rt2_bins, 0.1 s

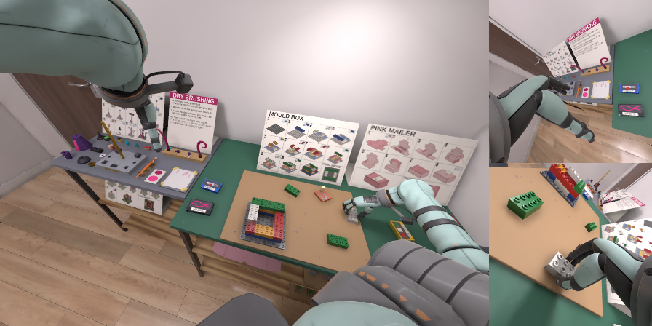R 178 -629 28, 0 0 -100, 81 58 0, 30, tips 13 17 104, 18 60 105, 3 60 105. L 475 -44 397, 0 0 -100, -100 0 0, 81, tips 13 10 103, 18 -89 104, 3 -90 105. Base. Camera 119 -48 599, 62 -41 -67, -52 -85 5

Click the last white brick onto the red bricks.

0 128 128 128 128 128 128 162 128 128 128 128 129 128 128 129 128 128 128 128 128 128 128 0 128 128 128 128 128 128 128 128 128 128 128 128
